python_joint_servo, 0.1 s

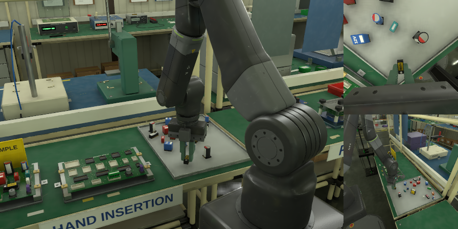R joints -7 45 113 0 22 56, 423 -21 38, 0 0 -100, -75 -66 0, 14. Torso joints 497. Camera -296 487 588, 77 -48 -42, -53 -84 -1
arm.servo_j([-0.123, 0.791, 1.972, 0.000, 0.380, 0.976])
arm.gripper.move(0.014)
torso.move(0.497)

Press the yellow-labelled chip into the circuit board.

arm.servo_j([-0.198, 0.751, 1.945, 0.002, 0.449, 1.206])
arm.gripper.move(0.000)
